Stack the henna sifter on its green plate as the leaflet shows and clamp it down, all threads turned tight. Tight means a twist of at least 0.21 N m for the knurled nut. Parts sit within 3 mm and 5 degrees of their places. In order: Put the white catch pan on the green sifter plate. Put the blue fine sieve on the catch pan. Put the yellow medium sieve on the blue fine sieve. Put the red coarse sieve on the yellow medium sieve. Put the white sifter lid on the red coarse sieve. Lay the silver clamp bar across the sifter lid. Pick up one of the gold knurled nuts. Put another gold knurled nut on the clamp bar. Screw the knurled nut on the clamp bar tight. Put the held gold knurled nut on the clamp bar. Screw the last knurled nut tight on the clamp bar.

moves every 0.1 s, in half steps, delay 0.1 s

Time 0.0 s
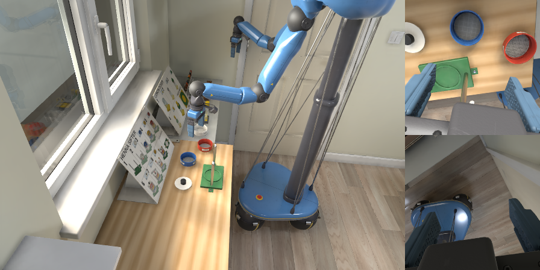C537 R565706757500600500546500589094e619664700 L497719540500600500546500589094e573674560

hold
R512496499504506504500
R532492500513514511500
R552488501521522519500
R564484500524528524500
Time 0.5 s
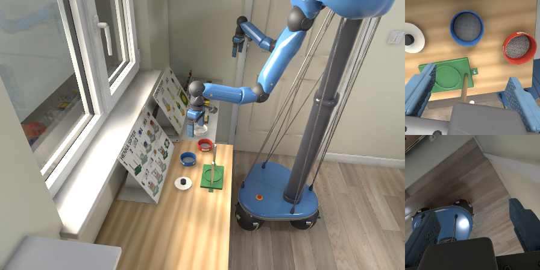C537 R569705757495600507552497585094e623667697 L496720540500600500546500589094e573674560

R562484498522526525500
R548488499517520519500
R528492500511514511500
hold
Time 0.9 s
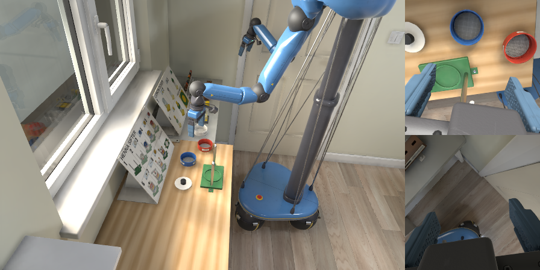C537 R581701756481595524567495574094e637675685 L497719540500600500546500589094e573674560

hold
hold
hold
B501499502
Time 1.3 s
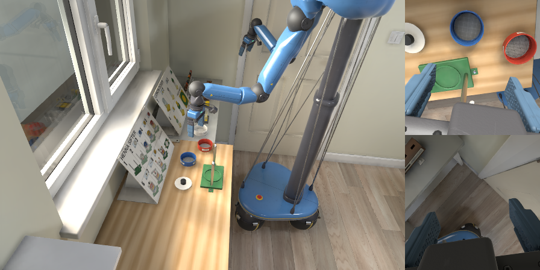C537 R581701757481595525568495573094e638676684 L497720540500600500546500589094e573674560

B504498506
B509496512
R498502502 B514495518
B518493524
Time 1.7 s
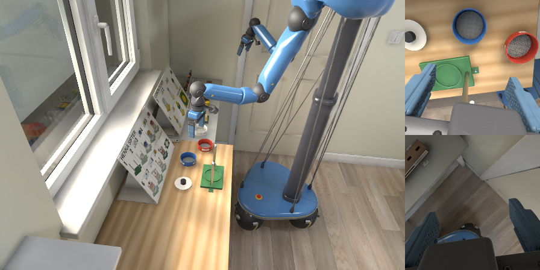C537 R576701757480595524566495575094e635676685 L497719538500600500544500590094e573674560

B522491529
B526490534
B529489539
B531488543
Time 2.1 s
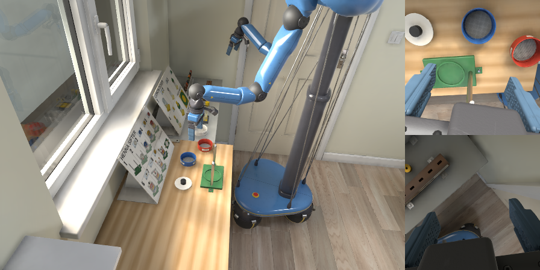C537 R555701758478595522559495581094e622676691 L496719533500600500535500594094e570674561

B534487546
B536487548
L498500500 B537487549
B537486550
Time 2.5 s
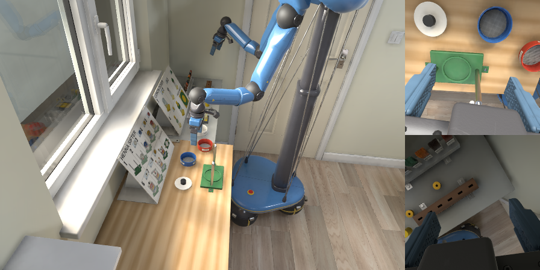C537 R519701754475595518545495589094e593676700 L497719523500600500519500598094e565674563

B538486551
B537486550
B536487548
B534487546
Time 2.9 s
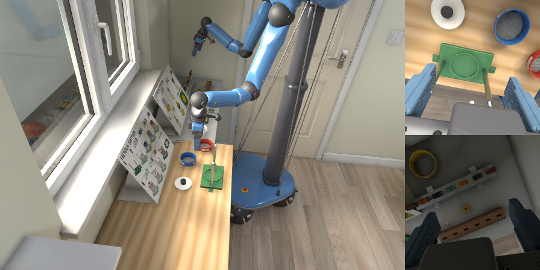C537 R489701747473595515533495594094e574676703 L499719515500600500506500600094e562674563

B532488543
B529489539
B526490535
B523491531
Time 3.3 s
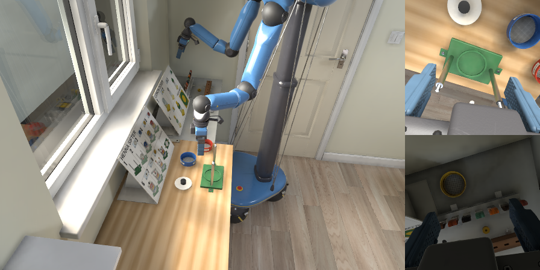C537 R463702736471595511520495598094e551676703 L502719507500600500493500600094e558674564

B519492525
B514494519
B509496514
B505498508
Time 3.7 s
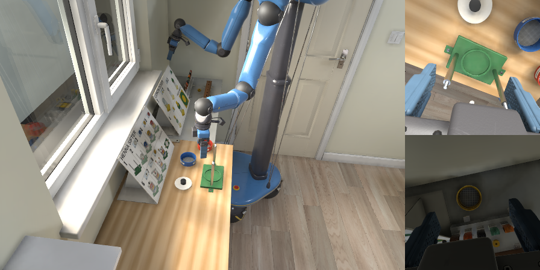C537 R447702728471595509513495599094e536676702 L504720503500600500486500599094e555674563

hold
hold
hold
hold
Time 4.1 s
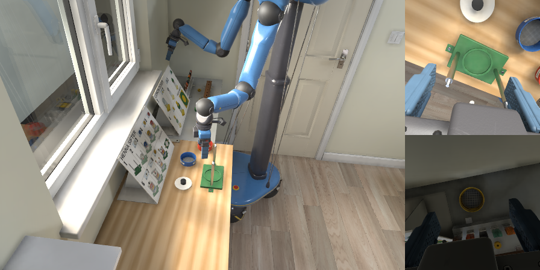C537 R447701728470595509512495599094e536676702 L505719503500600500485500599094e555674563

hold
L500512528500506500500
L502526560500514500500
L503536582500518500500
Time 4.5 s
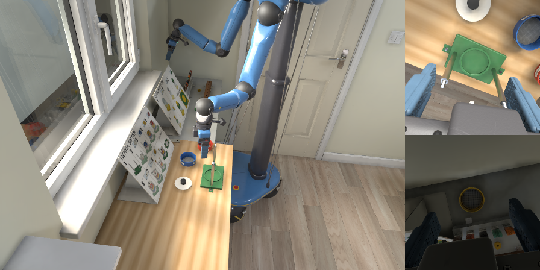C537 R447701727470595509513495599094e536676702 L505721507500600500489500599094e556674565

L504540596500520500500
L503544602500522500500
L501544604500524500500
L501542602500524500500
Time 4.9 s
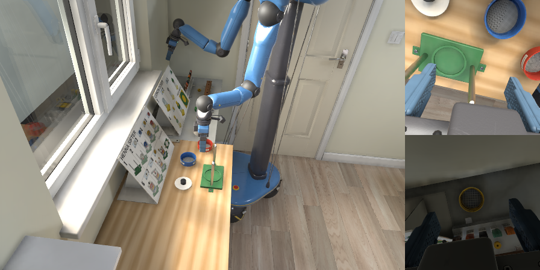C537 R447701728470595509513495599094e536676702 L505732531500600499507500600094e567679581

L501540602502522502500
L499536604502522502500
L499534604500522500500
L499532604500522500500
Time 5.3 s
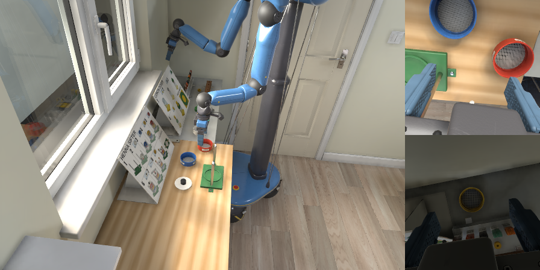C537 R447701728470595509513495599094e536676702 L505739551500600499522501598094e575680588

L497532606502522500500
L495530607502522500500
L497530606502522502500
L495528607502522502500
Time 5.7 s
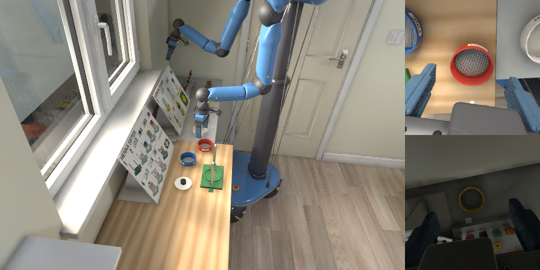C537 R447701728470595509513495599094e536676702 L505746574500600499538501592094e582679589

L495526609502524500500
L493526607502522500500
L490528599502520500500
L493530577502518500500
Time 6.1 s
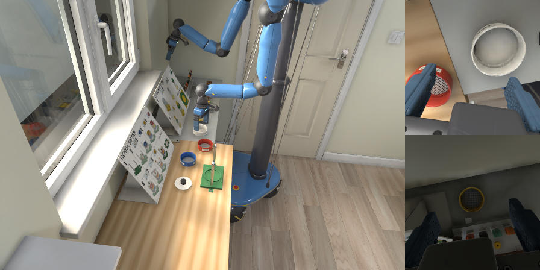C537 R447701728470595509513495599094e536676702 L504753600500600499555501584094e581679587

L493530551502512500500
L498518524502506500500
hold
hold
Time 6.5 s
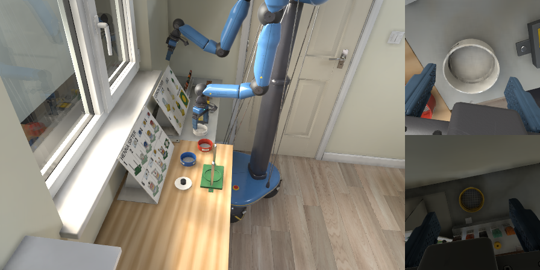C537 R447701728470595509513495599094e536676702 L503757607500600499560500580094e578680587

hold
L498500500
L498504500
L500518498
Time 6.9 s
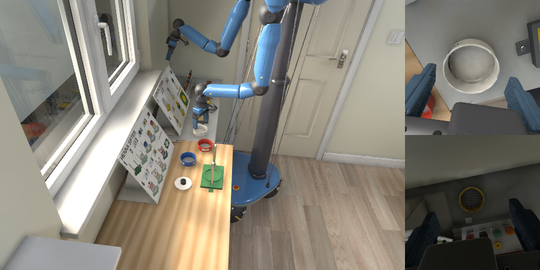C537 R447701728470595509513495599094e536676702 L503757607500600500560500580094e578680587

L502534496502500502500
L502540496
L500538498
L500530500
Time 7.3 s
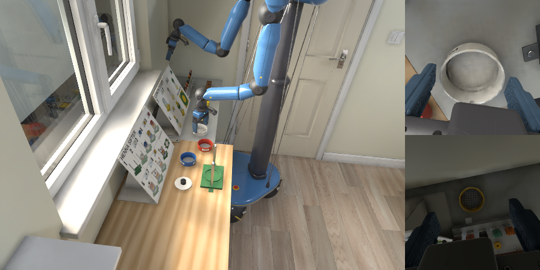C537 R447701728470595509513495599094e536676702 L503764606500600501560500580094e577680588

L500522500
L500512500
hold
hold
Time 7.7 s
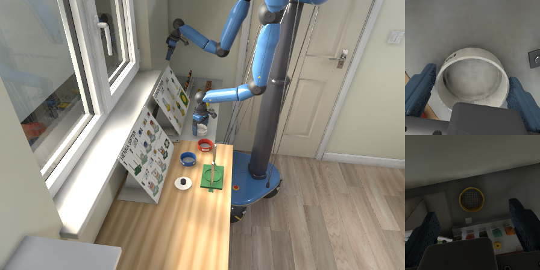C537 R447701728470595509513495599094e536676702 L503769606500600501560500580094e575680588

L500498500500500500478
hold
L500500500
hold
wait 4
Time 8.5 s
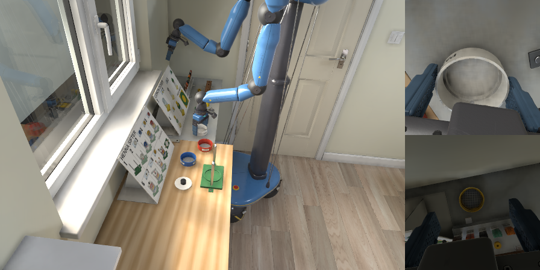C537 R447701728470595509513495599094e536676702 L503769606500600501560500580085e575680588

hold
hold
R502526500500500496500 L500470498500494500500
R504556498497500492500 L501440490498484500500
R506578498495500488500 L504426466498470500500
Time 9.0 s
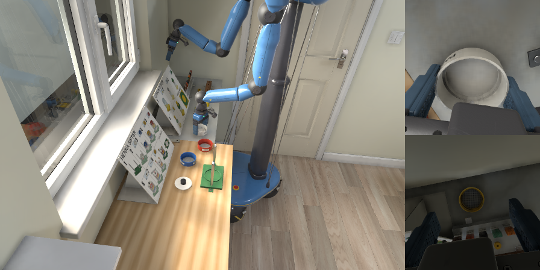C537 R447704728471595509512495599094e536676702 L503766606499600501558500581084e576680588

R506590498495500486500 L508426441500456500500
R506596498495500484500 L511434419500448500500
R506598498497500484500 L514442407498448500500
R504598498497500484500 L516446405498448500500
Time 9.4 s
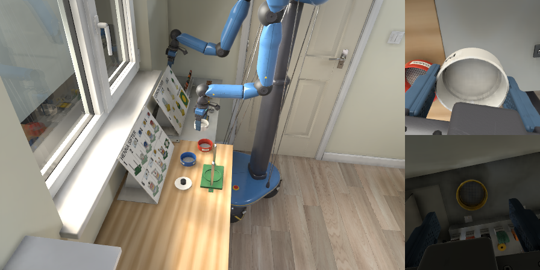C537 R448723727482598505512497599094e535676702 L504751594499600501532500595084e584679587

R504596498495500484500 L518444405498446500500
R506592498495500486500 L520442406498446498500
R506586500497500486500 L520438410498446498500
R504570500497500488500 L520440408498446500500
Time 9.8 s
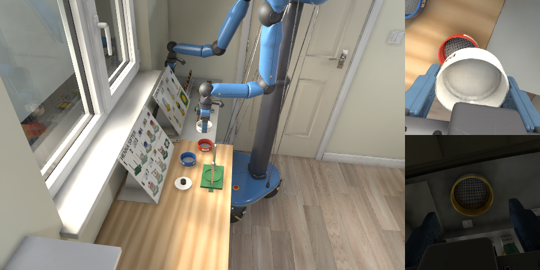C537 R449745727494600502512499599094e529674704 L508738574499600500493500600084e587679590

R502548498497500492500 L520444404498448500500
R504524498 L520450401500448500500
L519454399500446498500
L519460395500446498500
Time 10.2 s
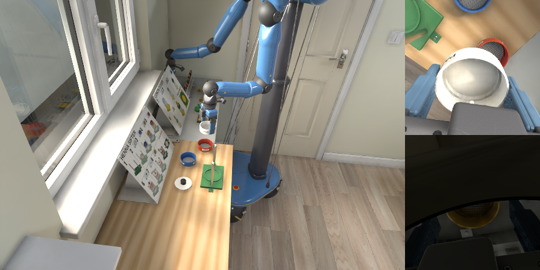C537 R450756727500600500512500599094e522671706 L512726553498600499455500589084e583679592

R500498500 L517466393500450498500
L517472393500466498500
L517482393500482498500
R500500500 L516498401
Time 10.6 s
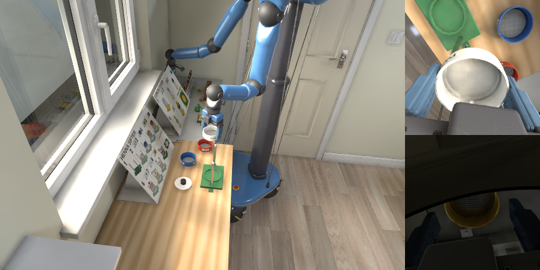C537 R450756726500600500512500599094e523671705 L516719531499600500427499569084e572679585

L514514415
L510540445
L504564474
L501588492
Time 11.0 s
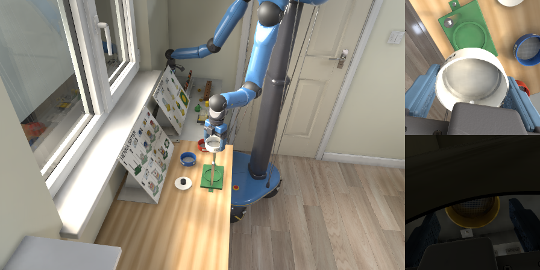C537 R450756726500600500512500599094e522671705 L519722513500600500425500566084e567678576

L502602498
L500606500
L500602500
L500584500
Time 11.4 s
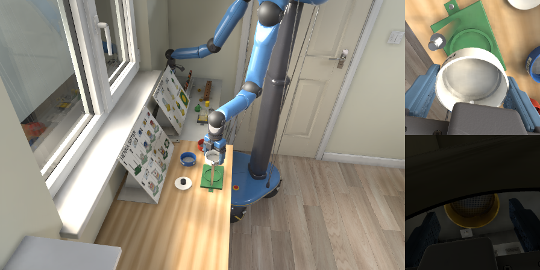C537 R450756727500600500512500599094e523671705 L519746512500600500425500566084e566678575

L502560500
L500530500
L500508502
hold
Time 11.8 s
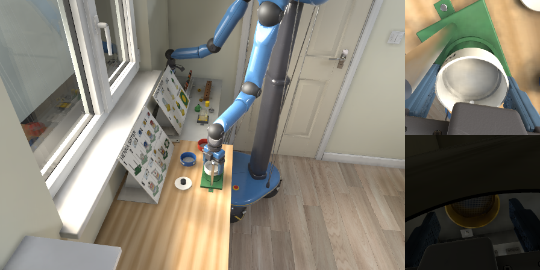C537 R450756726500600500512500599094e523671705 L519757512500600500425500566083e565678574

hold
hold
L502516496
L503532492
